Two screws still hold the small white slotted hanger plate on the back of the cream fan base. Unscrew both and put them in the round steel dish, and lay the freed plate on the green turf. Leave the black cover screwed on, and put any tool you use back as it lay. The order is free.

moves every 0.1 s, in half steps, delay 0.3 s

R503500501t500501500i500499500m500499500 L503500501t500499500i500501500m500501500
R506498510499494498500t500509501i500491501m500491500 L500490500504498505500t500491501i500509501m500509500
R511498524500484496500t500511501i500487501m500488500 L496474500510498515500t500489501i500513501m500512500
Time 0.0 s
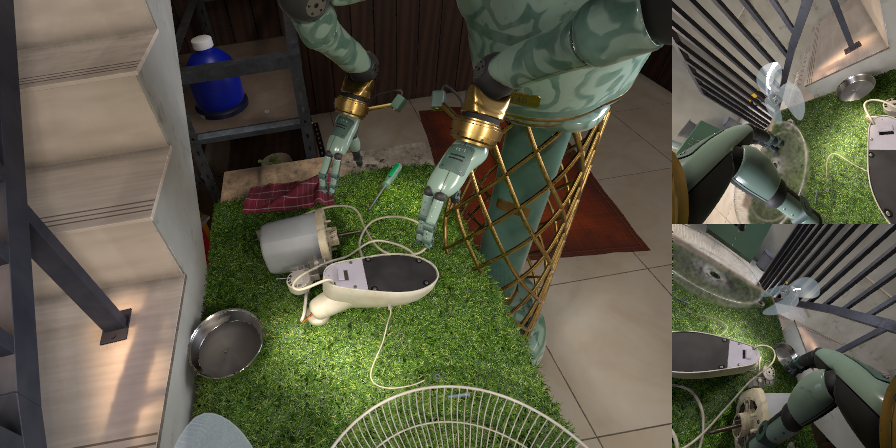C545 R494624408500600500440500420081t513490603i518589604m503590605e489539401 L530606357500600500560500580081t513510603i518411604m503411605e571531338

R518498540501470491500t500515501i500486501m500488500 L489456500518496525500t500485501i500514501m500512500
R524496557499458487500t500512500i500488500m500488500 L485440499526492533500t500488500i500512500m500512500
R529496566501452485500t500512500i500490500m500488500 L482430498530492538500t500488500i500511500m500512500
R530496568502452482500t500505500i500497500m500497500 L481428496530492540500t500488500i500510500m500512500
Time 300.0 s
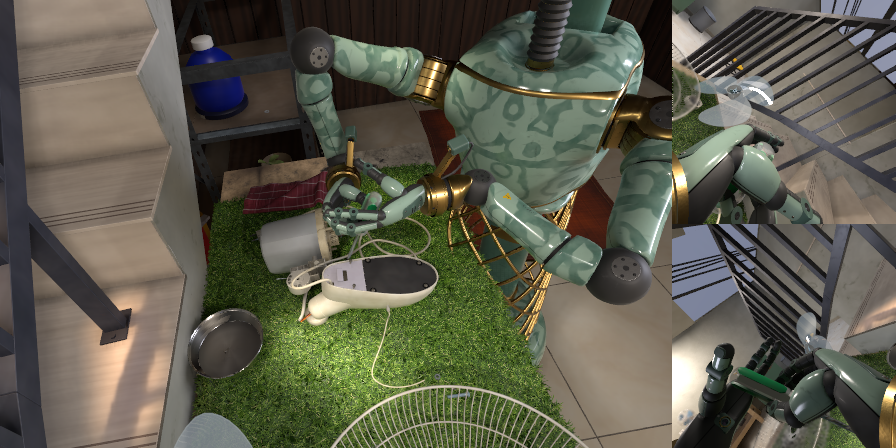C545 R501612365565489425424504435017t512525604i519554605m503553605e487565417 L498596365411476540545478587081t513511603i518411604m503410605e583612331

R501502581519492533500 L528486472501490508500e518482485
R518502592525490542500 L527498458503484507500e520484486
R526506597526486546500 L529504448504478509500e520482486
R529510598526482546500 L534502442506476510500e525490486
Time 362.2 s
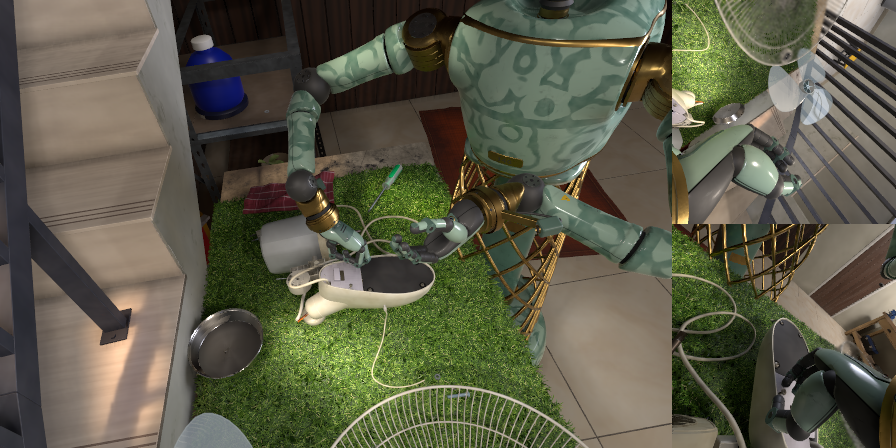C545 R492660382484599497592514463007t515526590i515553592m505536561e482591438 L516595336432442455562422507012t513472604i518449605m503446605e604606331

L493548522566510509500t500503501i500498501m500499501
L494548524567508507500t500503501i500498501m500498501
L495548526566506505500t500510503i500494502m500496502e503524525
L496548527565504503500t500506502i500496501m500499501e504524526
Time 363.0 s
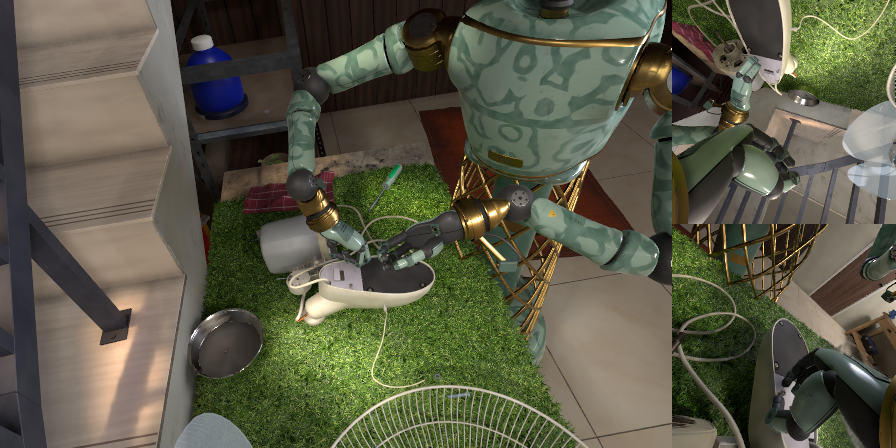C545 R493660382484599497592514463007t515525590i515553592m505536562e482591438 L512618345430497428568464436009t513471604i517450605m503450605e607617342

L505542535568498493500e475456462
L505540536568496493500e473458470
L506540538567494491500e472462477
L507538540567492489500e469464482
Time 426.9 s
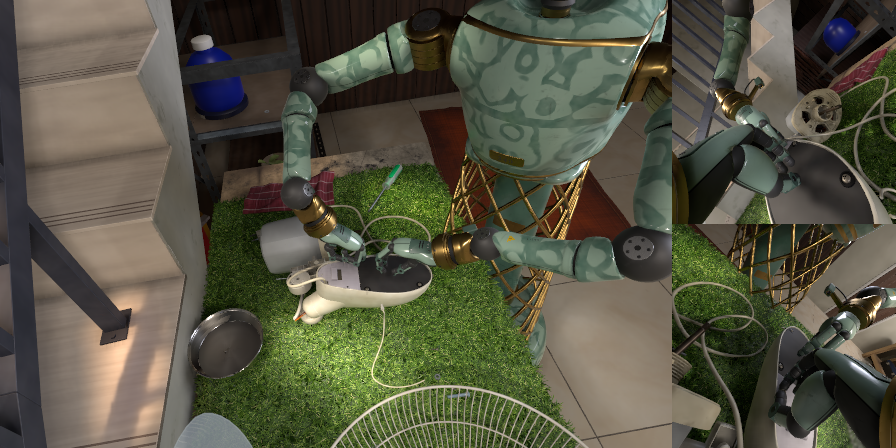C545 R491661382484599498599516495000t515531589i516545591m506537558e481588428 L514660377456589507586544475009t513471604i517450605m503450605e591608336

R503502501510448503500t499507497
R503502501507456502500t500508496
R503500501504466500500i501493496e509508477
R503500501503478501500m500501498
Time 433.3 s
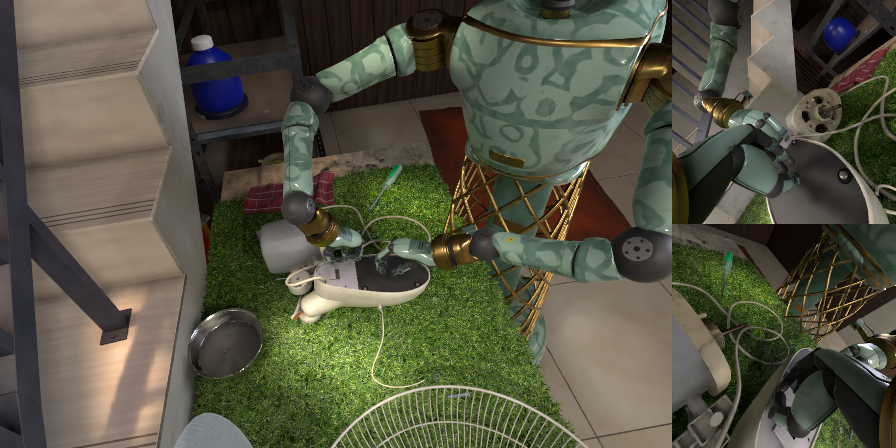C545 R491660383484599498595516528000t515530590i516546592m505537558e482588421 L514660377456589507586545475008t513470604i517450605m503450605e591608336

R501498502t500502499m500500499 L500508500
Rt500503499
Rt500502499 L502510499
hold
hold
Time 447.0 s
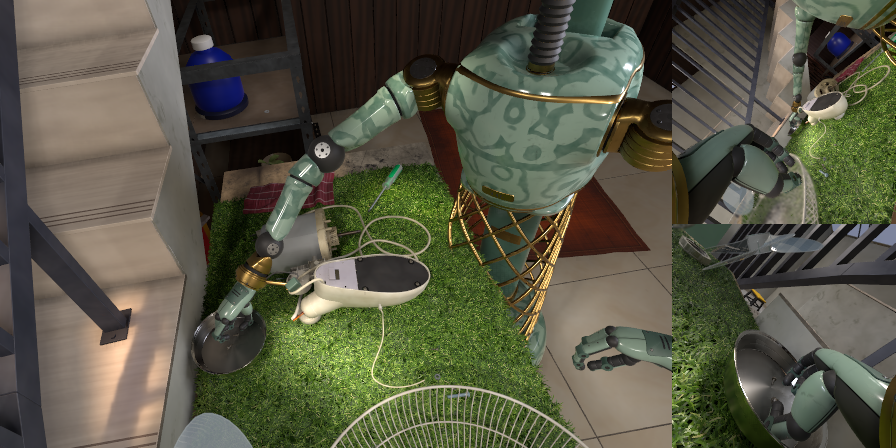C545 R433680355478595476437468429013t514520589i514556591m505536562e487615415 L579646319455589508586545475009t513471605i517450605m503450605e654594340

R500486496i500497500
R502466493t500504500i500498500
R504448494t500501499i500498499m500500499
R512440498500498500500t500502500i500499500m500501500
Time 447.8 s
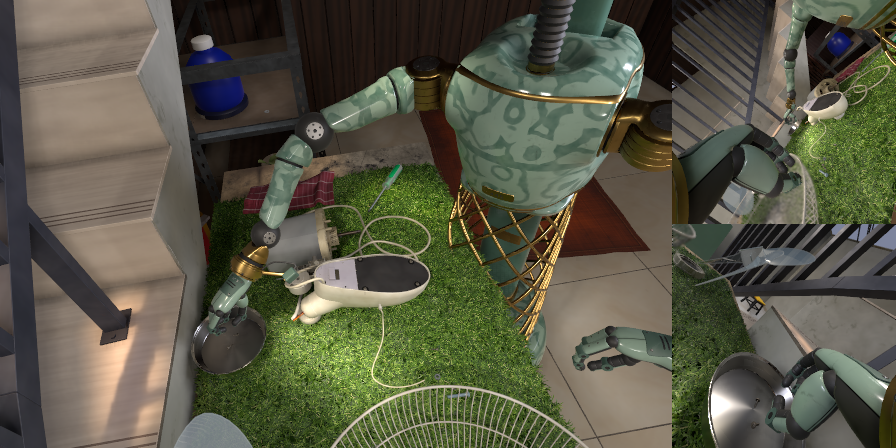C545 R436666352479595476438468428006t514526590i515552591m505537562e482596415 L579646319455589508586545475009t513471605i517450605m503450605e654594340

R601462485507484495500m500500501
R602466482508484493500
R603472484508484493500
R604482486509482495500
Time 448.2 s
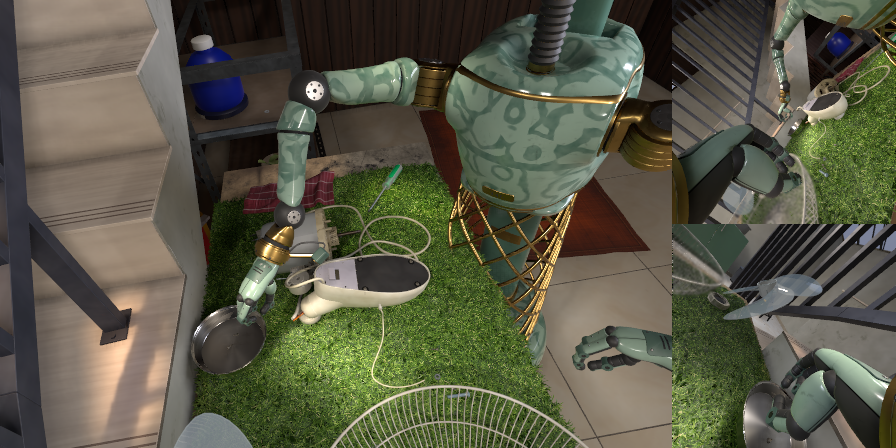C545 R457656350484596479445474421006t514526590i515552592m505537562e485578412 L580646319455589508586545475009t513471605i517450605m503450605e654594340

R605494490509482495500
R607506493509482495500
R606518496510482494500
R603528501510482494500
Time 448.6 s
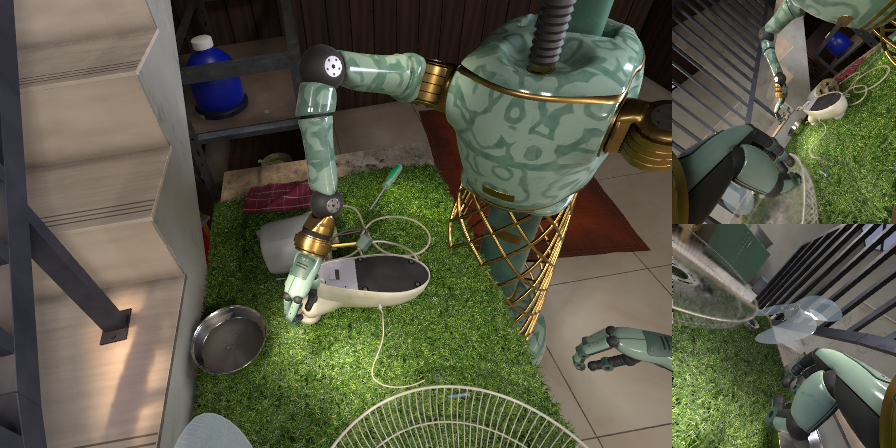C545 R479652347490598484454481413006t514526591i515552592m505537562e492568405 L580646319455589508586545475009t513471605i517450605m503450605e654594340

R601530502510482494500
R601532502510484494500e537516456
R600534503510484494500
R593534503509484495500
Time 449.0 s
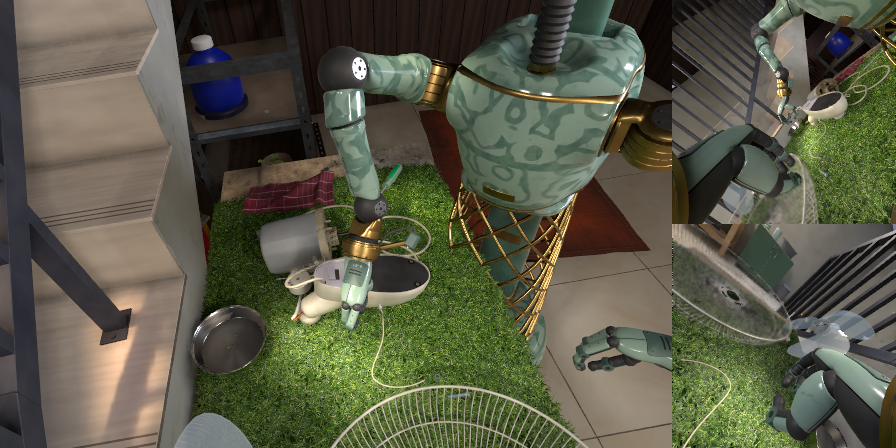C545 R502657346495600491465490407006t514526591i515552592m505537562e501567395 L580646319455589508586545475009t513471605i517450605m503450605e654594340

R584542502507488495500e536538460
R572550503506490498500e529550465
R552558506504494499500
R534562506
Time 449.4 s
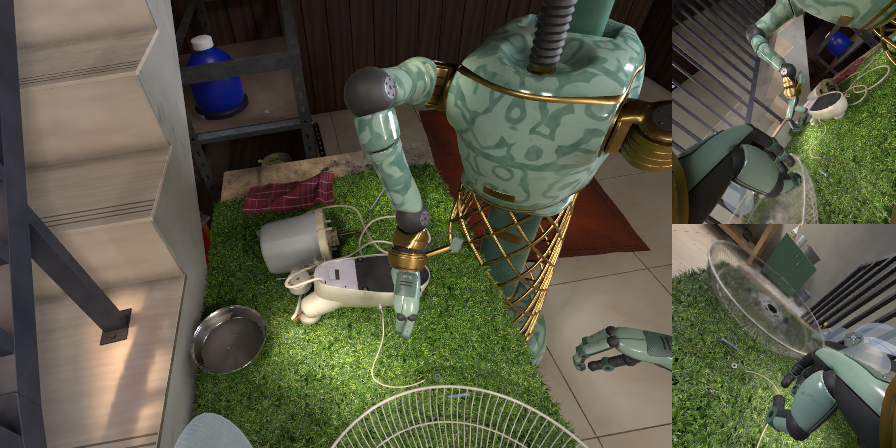C545 R523666347499600498475498403006t514526591i515552592m505537562e509574386 L580646319455589507586545475009t513471605i517450605m503450605e654594340

R521552505
R512536504
R506518504
hold
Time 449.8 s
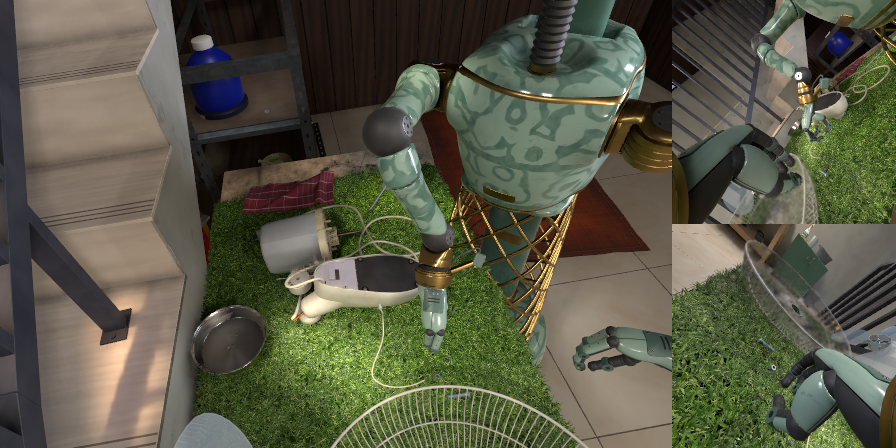C545 R532678347500600500478500403006t514526591i515552592m505537562e514586381 L580646319455589507586545475009t513471605i517450605m503450605e654594340

hold
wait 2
R498500501
R496500501
R496500501
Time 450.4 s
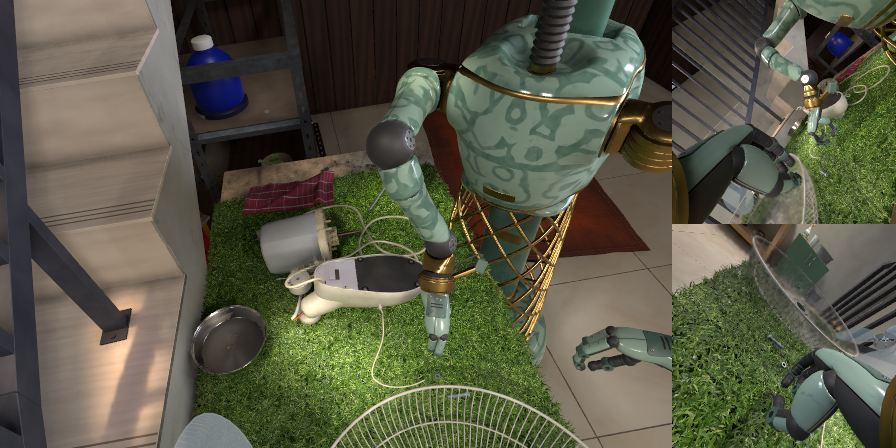C545 R533681348500600500478500403006t514526591i515552592m505537562e514588380 L580646319455589508586545475009t513471605i517450605m503450605e654594340

hold
hold
R501502502i500501500
R502512499500498500500
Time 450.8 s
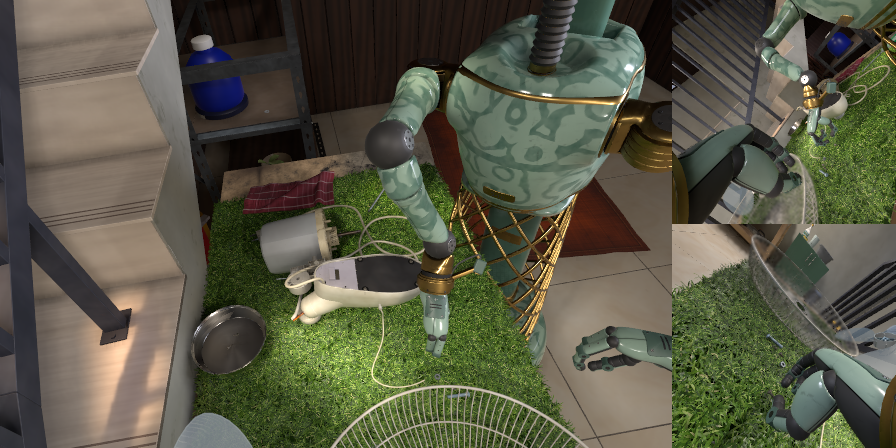C545 R533681347500600500478500403006t514526591i515552592m505537562e514588380 L580646319455589508586545475009t513471605i517450605m503450605e654594340

R503520497
R501518497
R500514500
hold
hold
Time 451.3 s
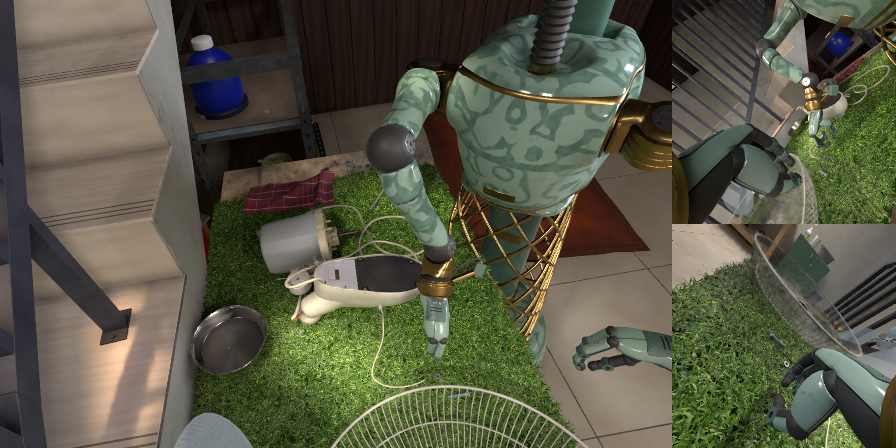C545 R533684347500600500478500402006t514526591i515553592m505537562e515592380 L580646319455589508586545475009t513471605i517450605m503450605e654594340

hold
R498502501
R498504501
hold
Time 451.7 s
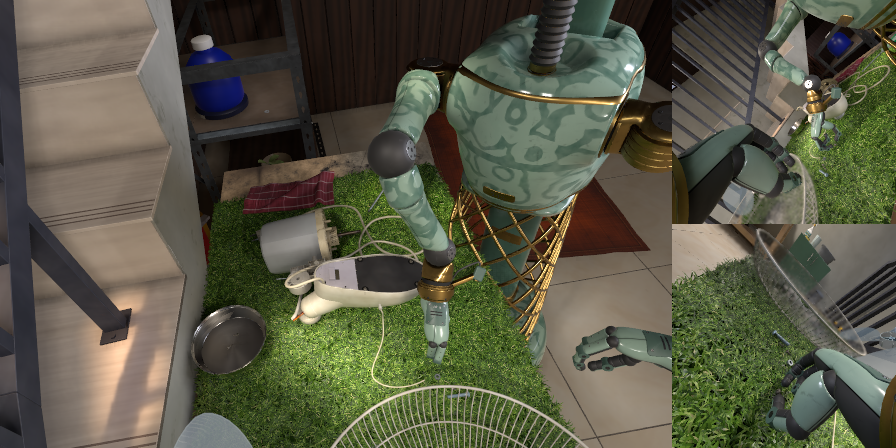C545 R533685346500600500478500402006t514526591i515553592m505537562e515593380 L580646319455589508586545475009t513471605i517450605m503450605e654594340

hold
hold
R501502502
hold
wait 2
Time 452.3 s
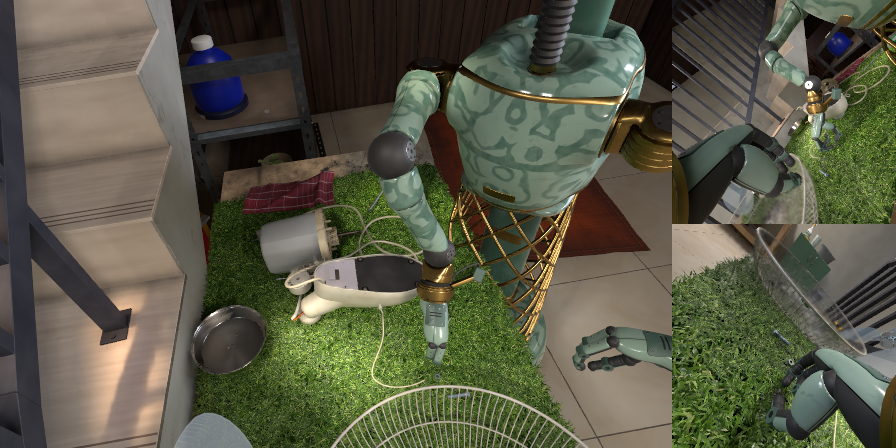C545 R533685346500600500478500402006t514526591i515553592m505537562e515593380 L580646319455589508586545475009t513471605i517450605m503450605e654594340

R499502503
hold
R501502502
hold
hold
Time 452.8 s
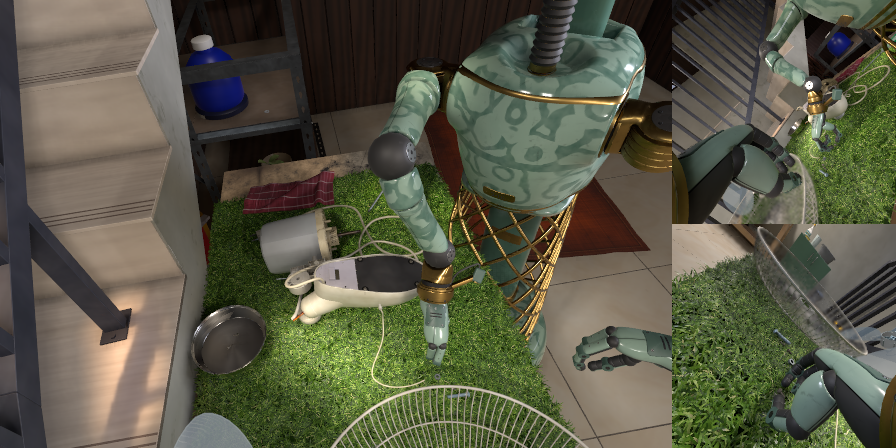C545 R533686346500600500478500402006t514526591i515553592m505537562e515594380 L580646319455589508586545475009t513471605i517450605m503450605e654594340

hold
hold
R499502503
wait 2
Rt500504500i500496500
Rt500505500i500495500
hold
Rt500503500i500495500
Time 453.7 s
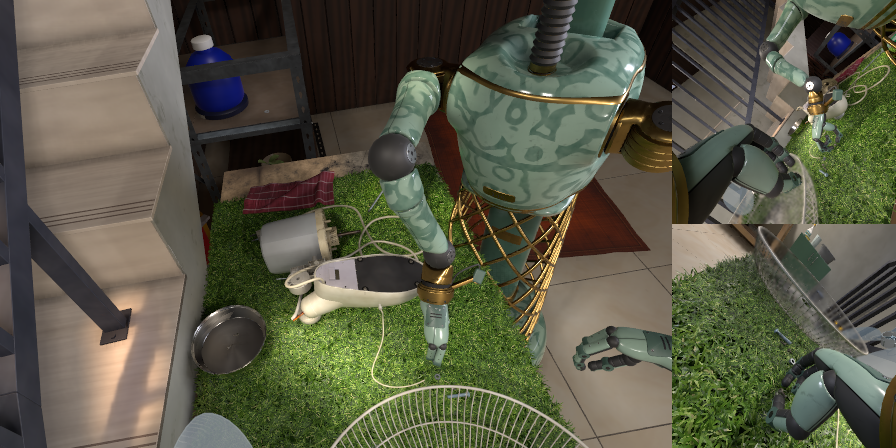C545 R533686346500600500478500402005t514527591i515552591m505537562e515594380 L580646319455589508586545475009t513471605i517450605m503450605e654594340

Rt500502500i500495500
Rt500502500
Rt500499499i500500499
Rt501501498i501498498m500500499
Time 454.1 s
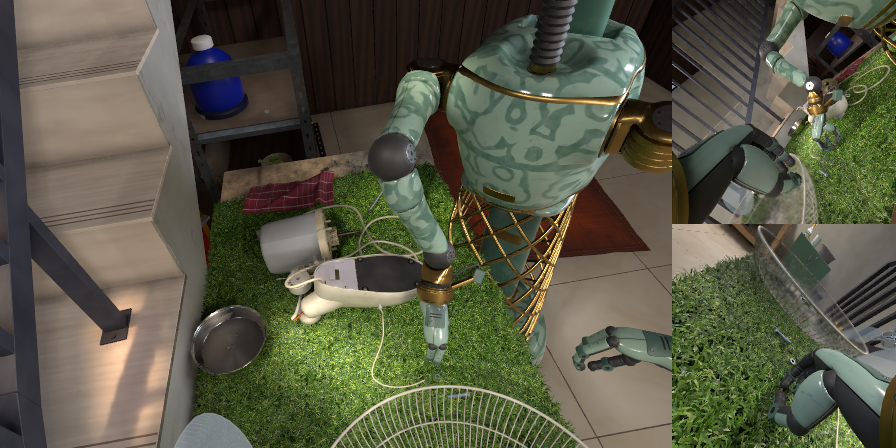C545 R533686346500600500478500402000t514531591i515547592m505537562e515594380 L580646319455589508586545475009t513471605i517450605m503450605e654594340

Rt501503498i501497498m500500497
hold
Rm500500497
Ri500498500m500500497
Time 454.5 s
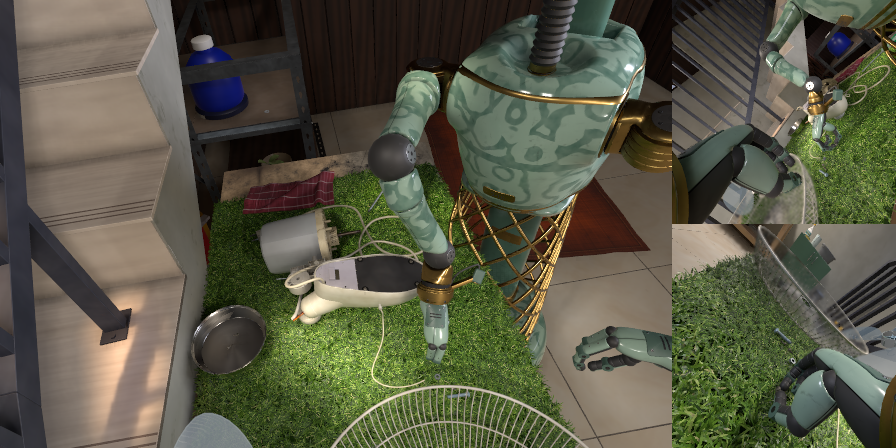C545 R533686346500600500478500402000t515532589i516545590m505537561e515594380 L580646319455589508586545475009t513471605i517450605m503450605e654594340

hold
Rm500500497
R501496502i500498499
R501492502t500503499e491498504
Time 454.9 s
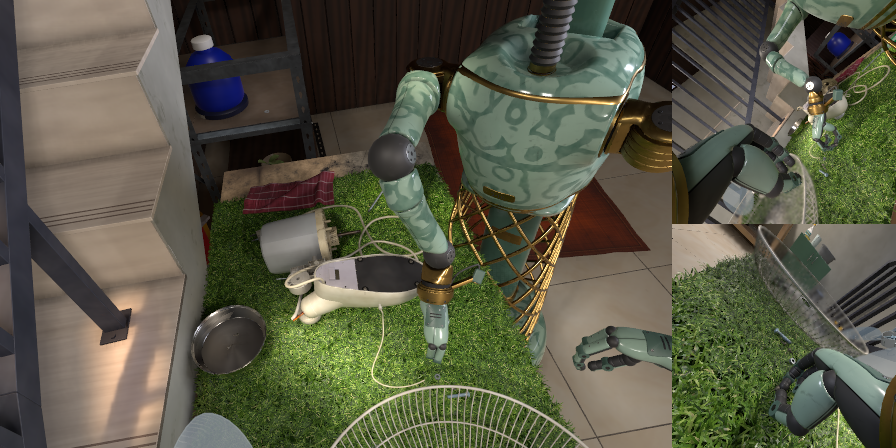C545 R533686346500600500478500402000t515533590i516544591m505537557e515594380 L580646319455589508586545475009t513471605i517450605m503450605e654594340

R499488503i500498499e487496505
R499484503e489490504
R501482502
R499482503
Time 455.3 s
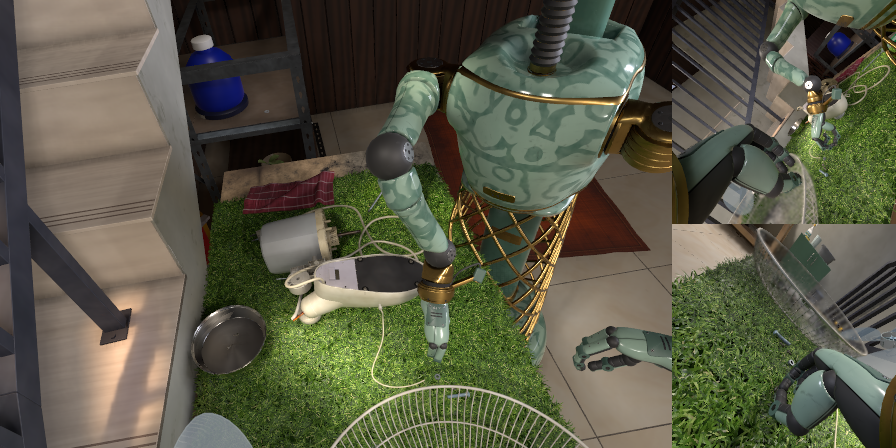C545 R533685346500600500478500402000t515533590i516544591m505537555e513593380 L580646319455589508586545475009t513471605i517450605m503450605e654595340

Ri501497499
hold
hold
R494478502
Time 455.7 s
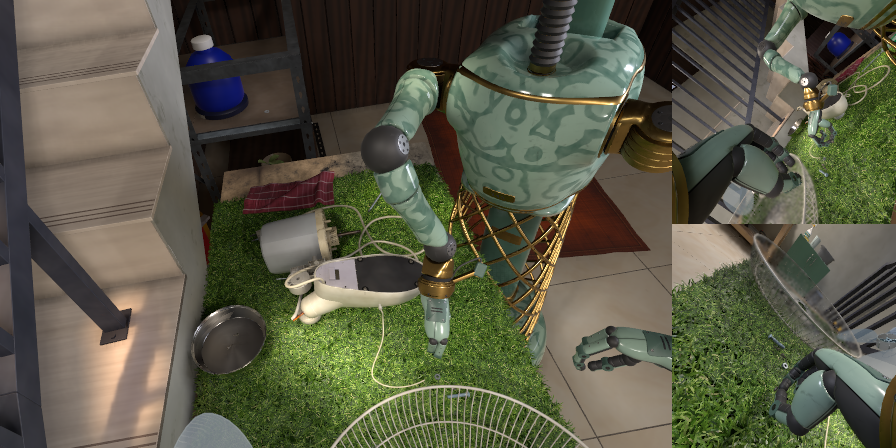C545 R533681346500600500478500402000t515533590i516544591m505537555e512591381 L580646319455589508586545475009t513471605i517450605m503450605e654595340

R483454500
R464436497497504499500
R447430497497508499500
R427440494496514501500
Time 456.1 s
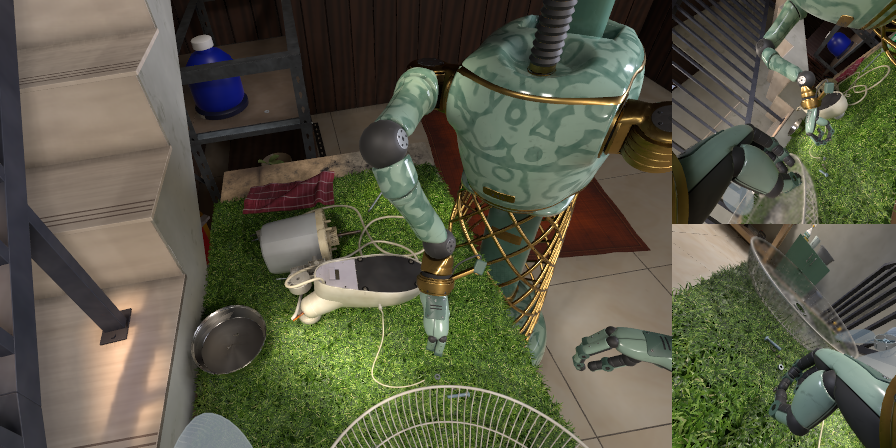C545 R531677346500600500478500402000t515533590i517544591m505537555e511586382 L580646319455589508586545475009t513471605i517450605m503450605e654595340

R412458493493518505500
R404472494493520505500
R401478493493522503500
R400478491491524504500
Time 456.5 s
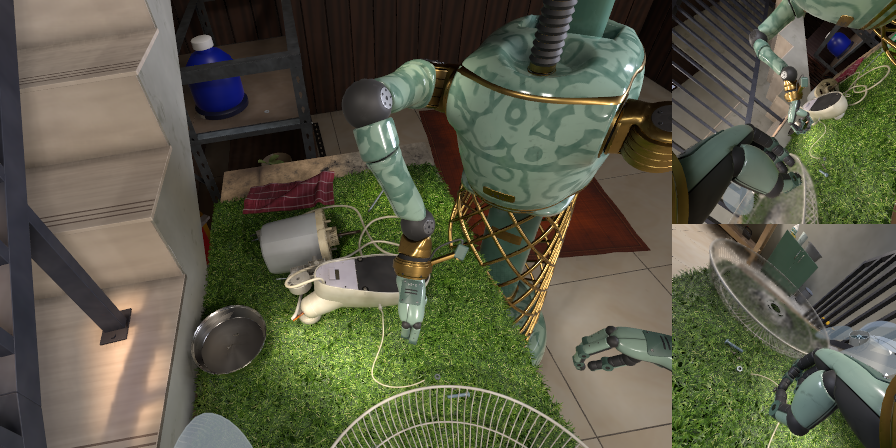C545 R516664344499600497469497405000t515533590i517544591m505537555e504573389 L580646319455589508586545475009t513471605i517450605m503450605e654595340

R399480494491524505500
R400484496493522505500
R399490500493522505500
R400498506493522505500
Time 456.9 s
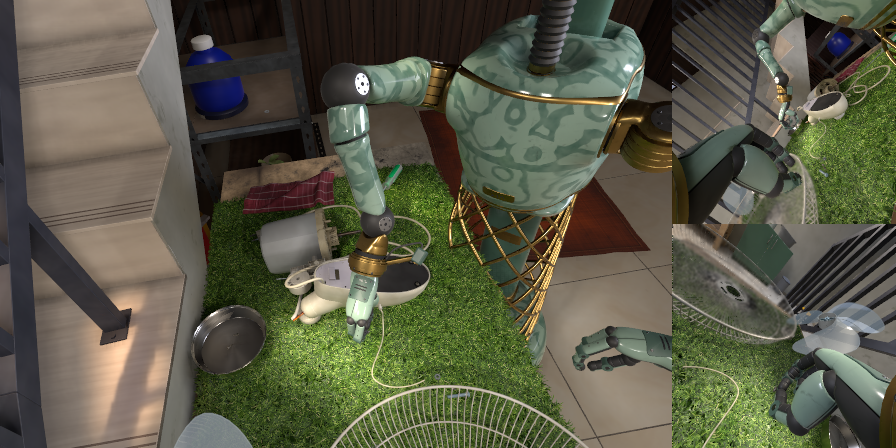C545 R493659342495600491453490412000t515533590i517544591m505537555e498572396 L580646319455589508586545475009t513471605i517450605m503450605e654595340

R399506511493520505500
R401514516495520504500
R403520522495520504500
R404524524496518506500
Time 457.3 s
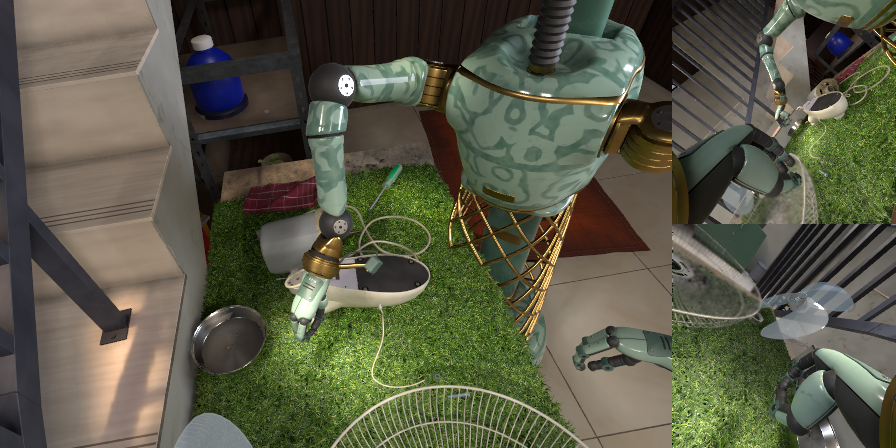C545 R471658343491599488440485421000t515533590i517544591m505537555e492575400 L580646319455589508586545475009t513471605i517450605m503450605e654595340

R408526522498518505500
R416530521497516503500
R424534520497514503500
R443542518497512503500
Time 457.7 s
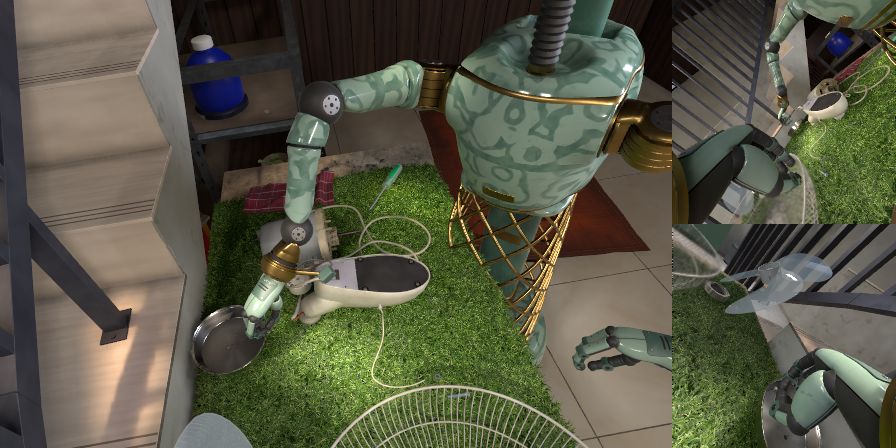C545 R449663347487598487430481431000t515533590i517544591m505537555e488584403 L580646319455589507586545475009t513471605i517450605m503450605e654594340

R464550512497508503500
R483554506
R496552506501502502500
R500540506
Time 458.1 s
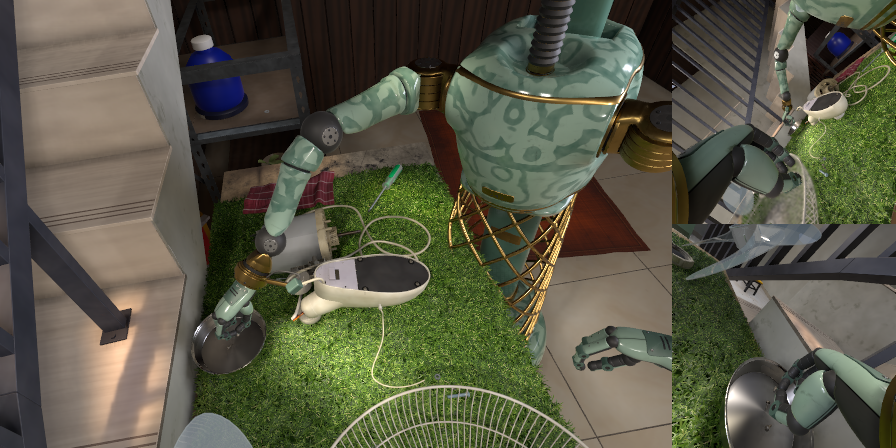C545 R436673351484598486425479438000t515533590i517544591m505537555e488600403 L580646319455589507586545475009t513471605i517450605m503450605e654594340

R503526503
R505512502
hold
hold
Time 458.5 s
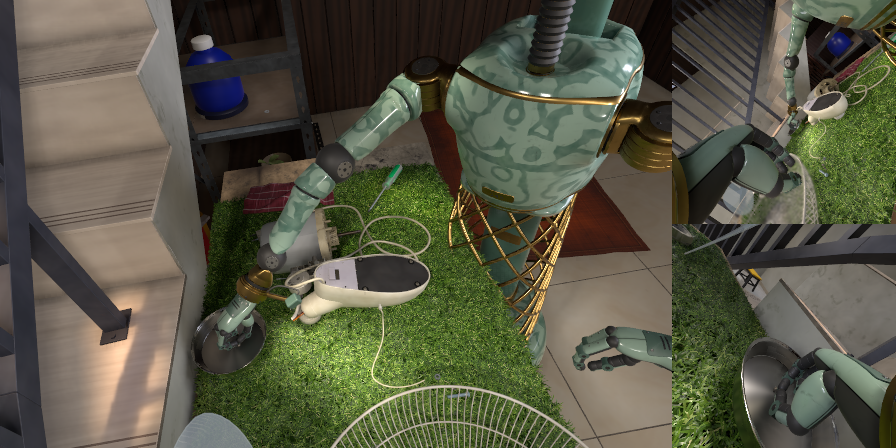C545 R435682351483598487424479438000t515533590i517544591m505537555e493614402 L580646319455589508586545475009t513471605i517450605m503450605e654594340

R502500506
hold
hold
R502498506t500501500
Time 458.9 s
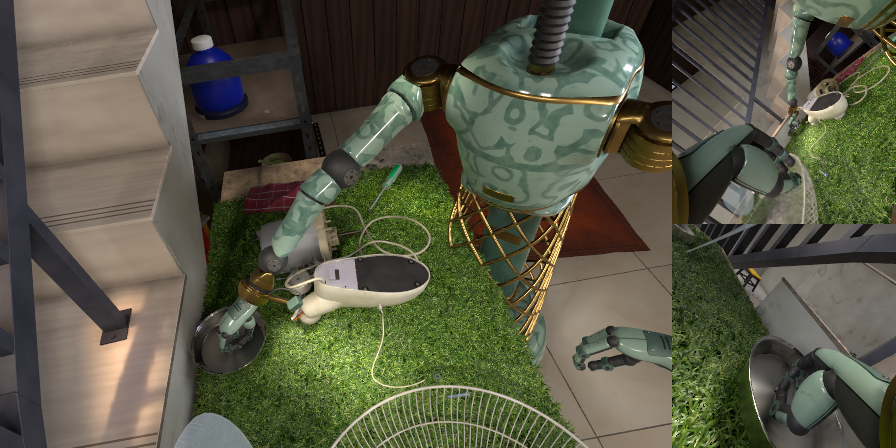C545 R435682351483598487424479438000t515533590i517544591m505537555e494615402 L580646319455589508586545475009t513471605i517450605m503450605e654595340

R502496506i500499499
R504494505t500499500i500501500
R504494505t500498500i500502500
R501494504t500496500i500504500
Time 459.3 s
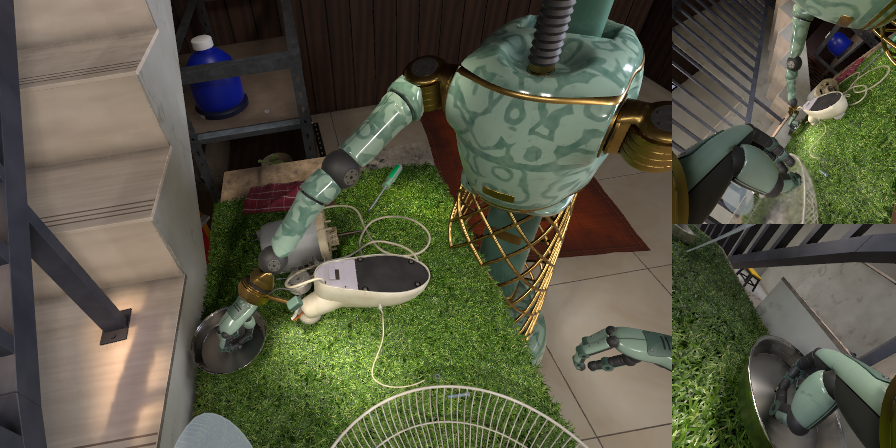C545 R435682351483598487424479438000t515533590i517544591m505537555e493614402 L580646319455589508586545475009t513471605i517450605m503450605e654595340

R502494506t500495500i499507500m500500502
R504494505m500500505
Rm500500505
Ri499502500m500500505
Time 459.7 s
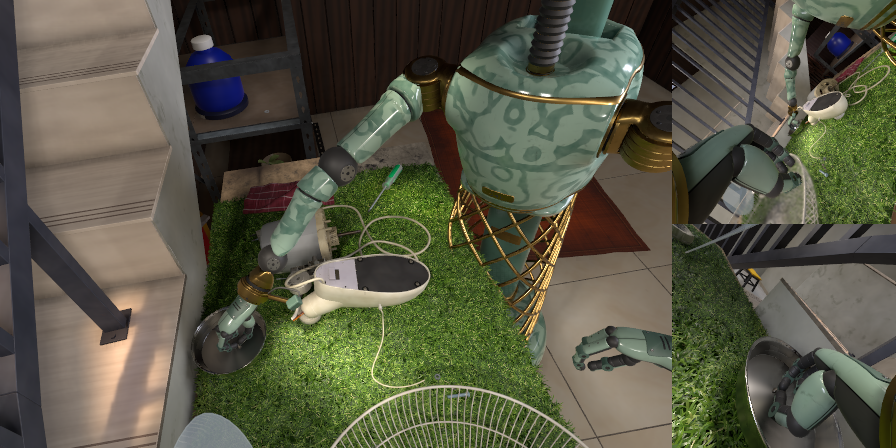C545 R435681351483598487424479438000t515530590i517547591m505537555e492612402 L580646319455589508586545475009t513471605i517450605m503450605e654594340

hold
hold
hold
R501476504t499493502i499506500
R501450504
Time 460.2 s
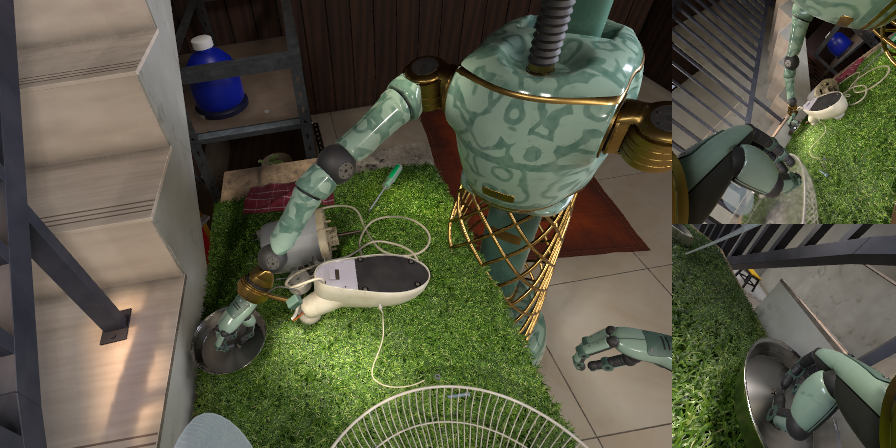C545 R435681351483598487424479438004t515527590i515552591m505536562e492612402 L580646319455589508586545475009t513471605i517450605m503450605e654594340

R510426505499502498500
R523410509499508498500t500498499e487390505 Le497500497
R536406516499514498500e501386502
R550412524501516497500e519390499
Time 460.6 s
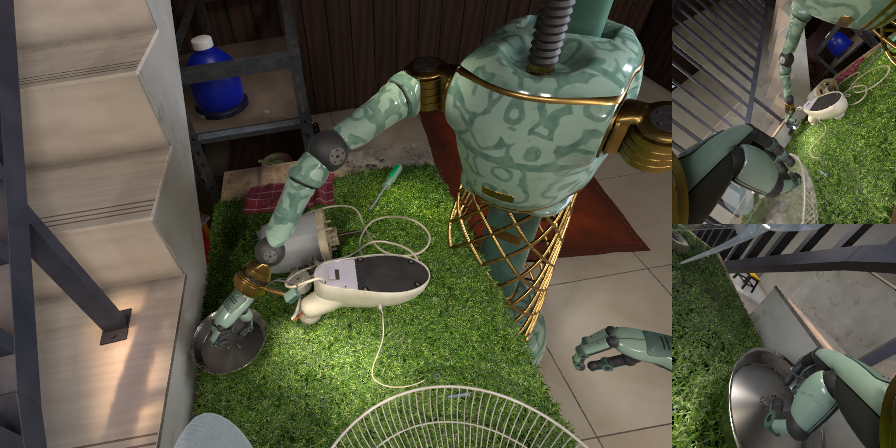C545 R435671350483598487424479439013t514521592i514557591m505537562e488598402 L579646319455589508586545475009t513471605i517450605m503450605e654594340

R559420527501520497500
R565428531501524497500
R574444538501526497500
R583460543502528495500
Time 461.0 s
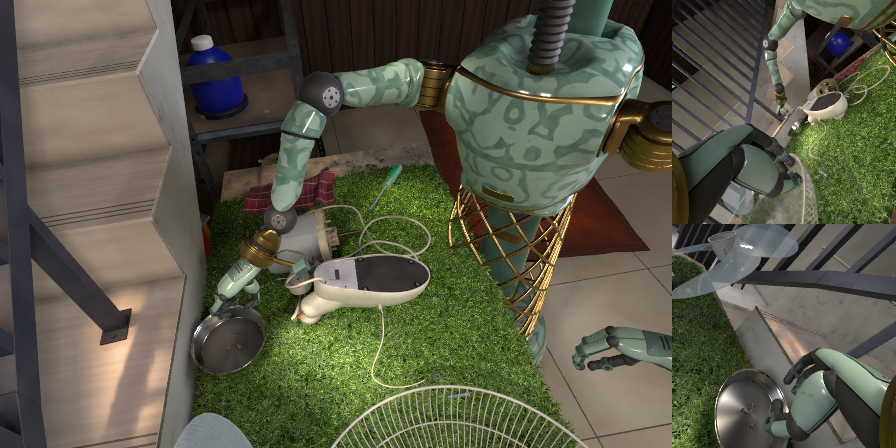C545 R445651354483598488417479449014t514521590i514558591m505537562e491573404 L580646319455589508586545475009t513471605i517450605m503450605e654595340

R587480548502528495500
R590498551503528497500
R588510552503528497500
R585516549500526496500
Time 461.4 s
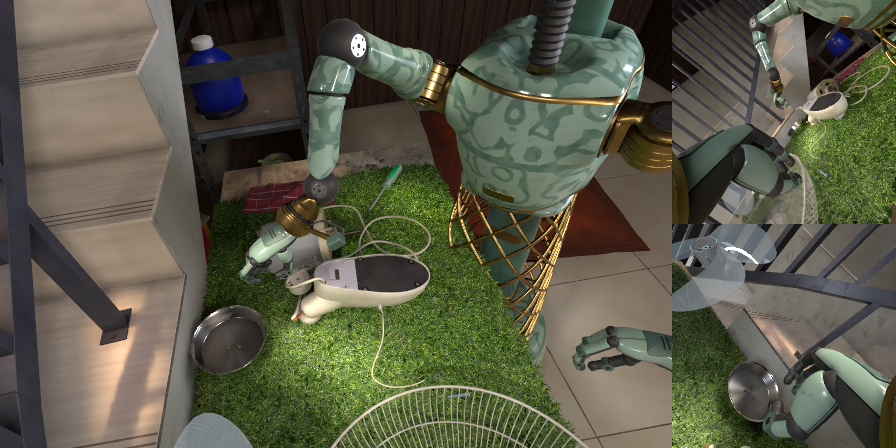C545 R463641363483598492408481467014t514521590i514558591m505537562e502557404 L580646319455589508586545475009t513471605i517450605m503450605e654595340

R575526544500524496500
R562536538500520496500
R535548523501514497500
R511554511
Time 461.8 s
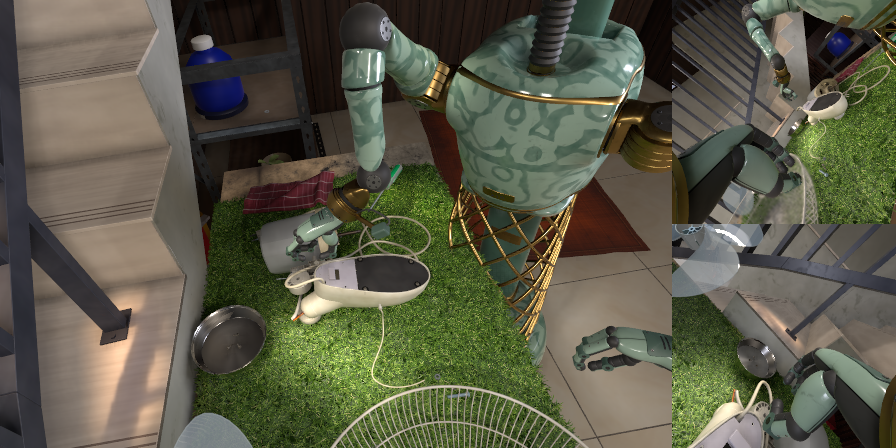C545 R481644373483598496403483486014t514521590i514558591m505537562e509555399 L580646319455589508586545475009t513471605i517450605m503450605e654595340

R500546504
R496532501
R498516501
hold
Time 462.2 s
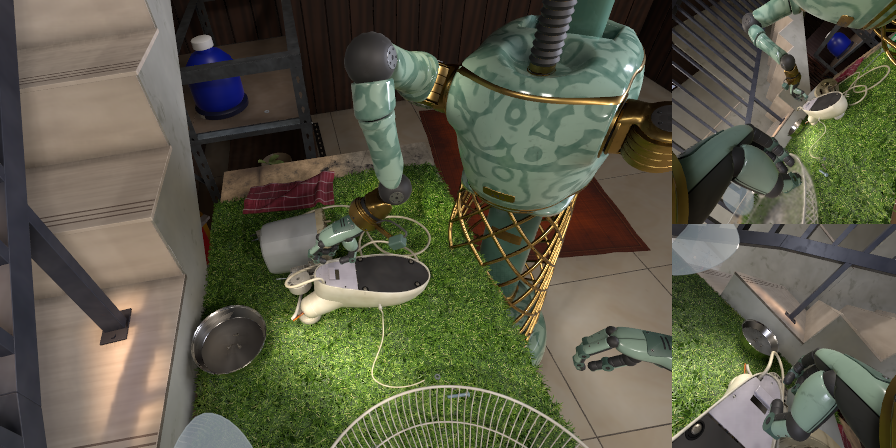C545 R486654376484599497402484492014t514521590i514558591m505537562e508563392 L579646319455589508586545475009t513471605i517450605m503450605e654595340

hold
R498508501
R495516498501502497500
R496514500
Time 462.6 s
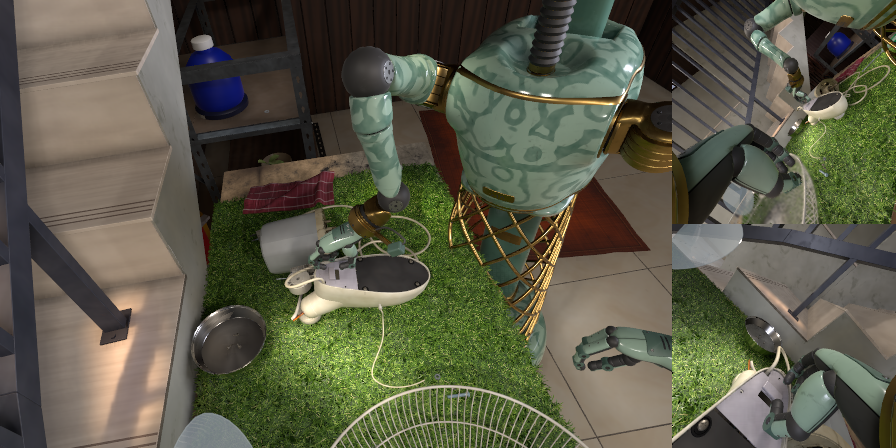C545 R485656376484599497402484491014t514521590i514558591m505537562e508565391 L580646319455589508586545475009t513471605i517450605m503450605e654595340

R496510501500500500500
R499506503
R499504503
hold
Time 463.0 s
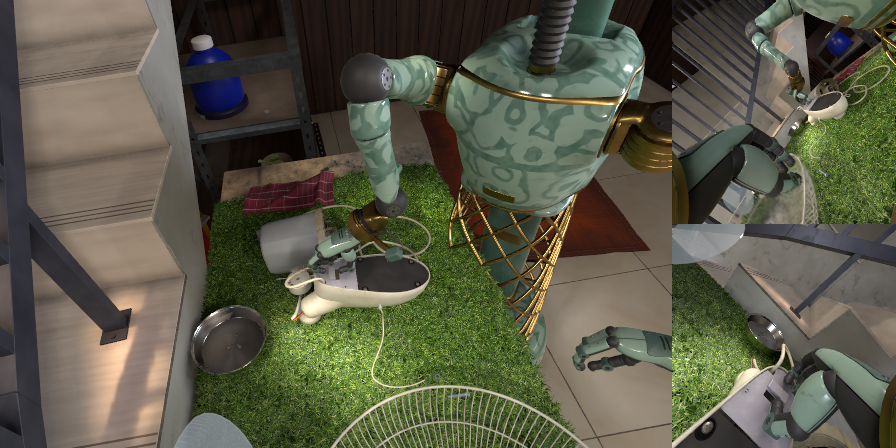C545 R485659375485599498401485492014t514521590i514558591m505537562e507568390 L580646319455589508586545475009t513471605i517450605m503450605e654595340

hold
Rt500504500i500497501
Rt500505500i500496501
hold
Ri500496500
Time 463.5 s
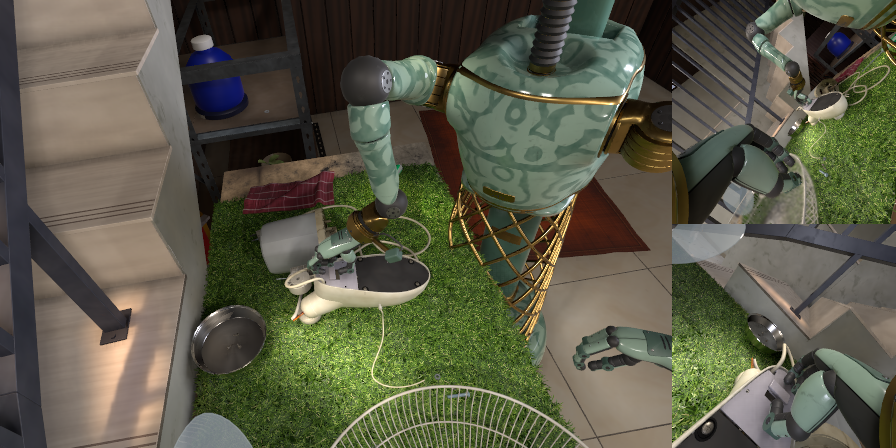C545 R484660375484599498402484492013t514521590i514557591m505537562e507568390 L580646319455589508586545475009t513471605i517450605m503450605e654595340

Ri500496500
Rt501501500i500501500
Rt500498500i500500501
Rt500500499i500499499
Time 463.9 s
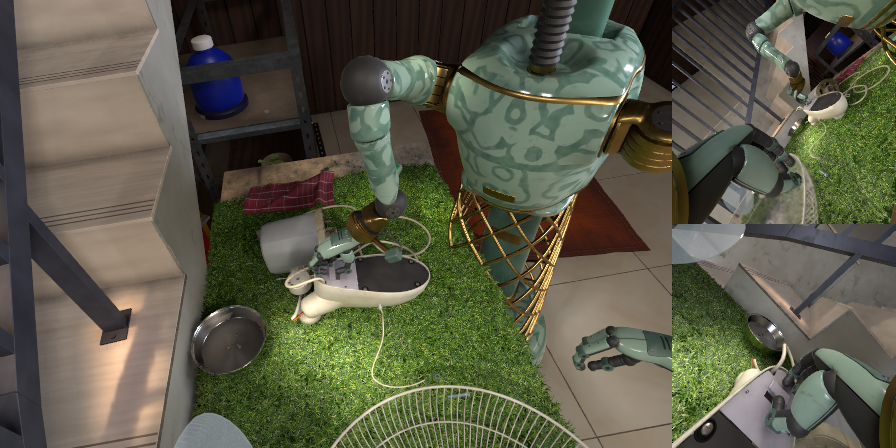C545 R484660375485599498402484492006t514526590i515553591m505537562e507568390 L580646319455589508586545475009t513471605i517450605m503450605e654595340

Rt501503498i501495499m500500497
Rt501505498i501494498
hold
Rt500504499m500500497
Rt500505499i500496499
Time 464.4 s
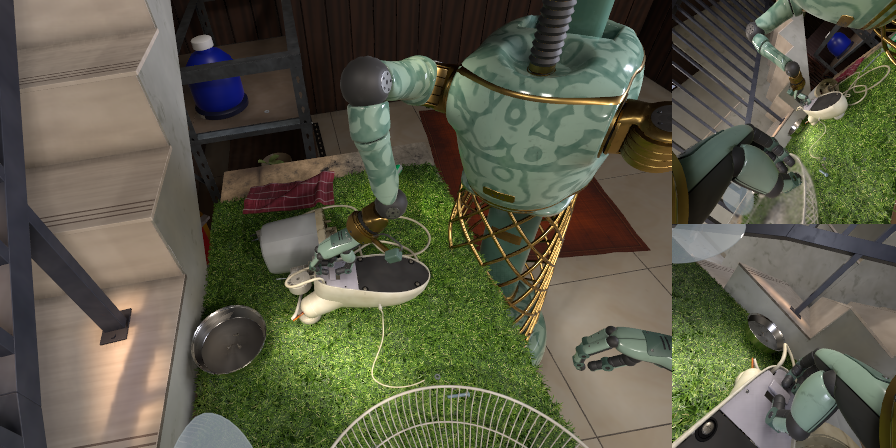C545 R484660375485599498402485492004t515527589i516549590m505537560e507568390 L580646319455589508586545475009t513471605i517450605m503450605e654595340

Rm500500497
Ri501495498m500500497
Rt500506498i501494498
Rm500500498
hold
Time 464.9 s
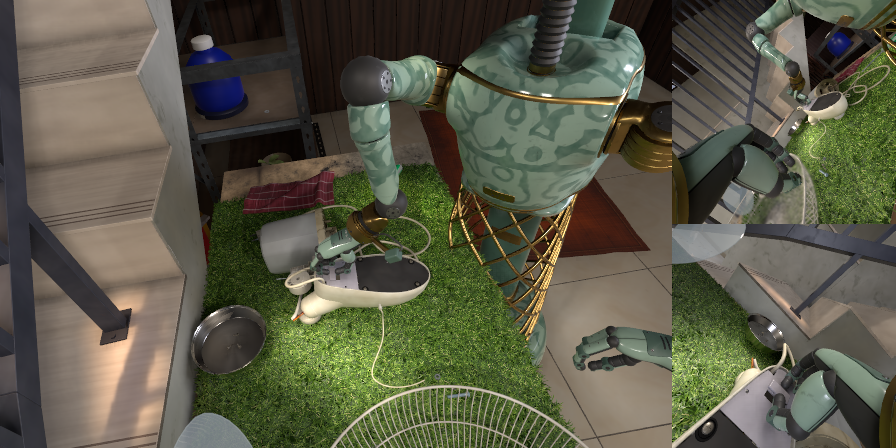C545 R484660375485599498402484492003t515527590i515549591m506537556e507568390 L580646319455589508586545475009t513471605i517450605m503450605e654595340

R501500502
R501498504m500501499
R503492503
R506488504
R513486506
R521484509
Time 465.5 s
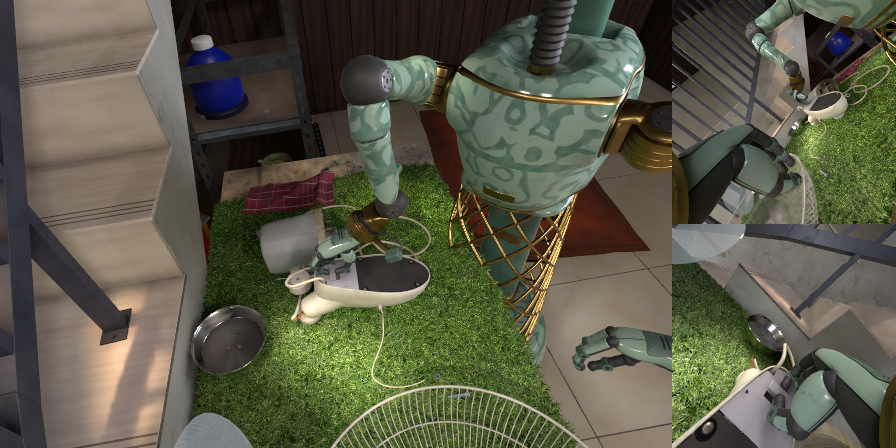C545 R485659376485599498402485492003t514527590i515549592m506537554e507567391 L579646319455589508586545475009t513471605i517450605m503450605e654595340

R527478509e510484503
R533476507e512482504
R527478503
R518482497
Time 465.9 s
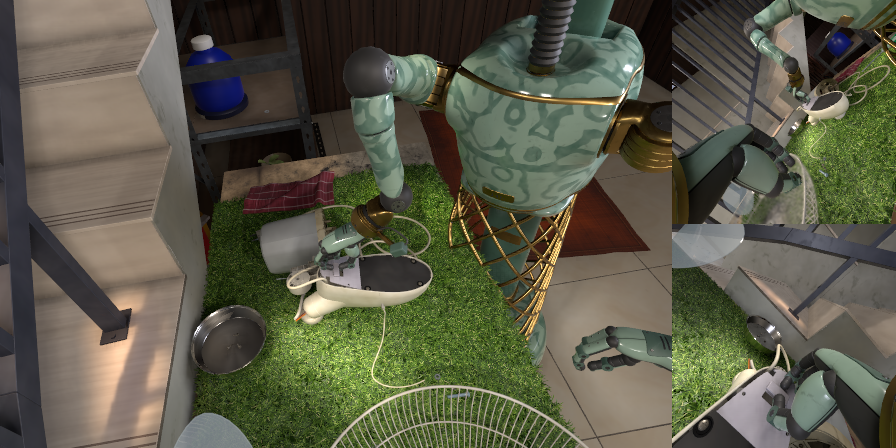C545 R488656377485599498402484492003t515527591i515549592m506538553e509564391 L580646319455589508586545475009t513471605i517450605m503450605e654594340

R510488498
hold
hold
hold
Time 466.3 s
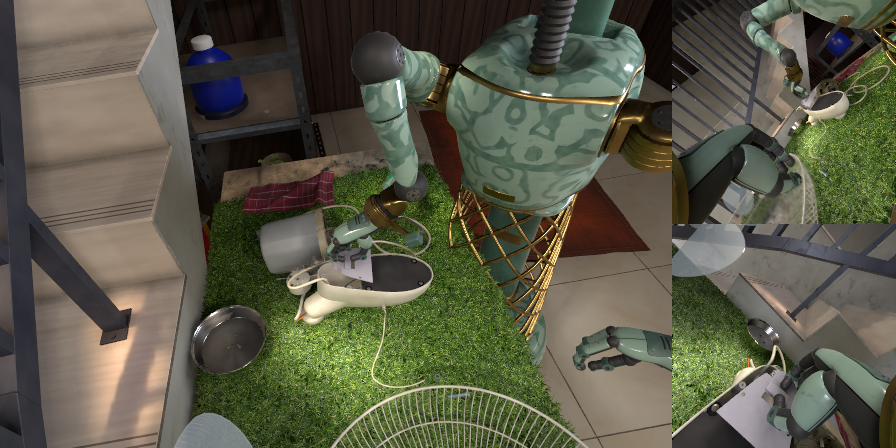C545 R494651376484599498402484492003t514527591i515549592m506538553e512560392 L580646319455589508586545475009t513471605i517450605m503450605e654594340

hold
R501498485499496496500
R502496465498490494500
R503494445496486491500
R501492431495482487500
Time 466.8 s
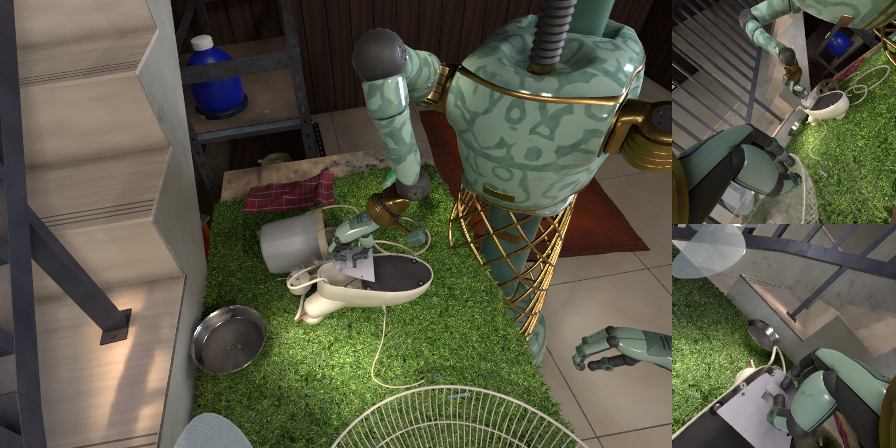C545 R494651376485599498402485491003t514527591i515549592m506538553e512560393 L580646319455589508586545475009t513471605i517450605m503450605e654594340

R493496426496478484500
R480504426496478484500
R468510429495478487500
R463516433495478487500
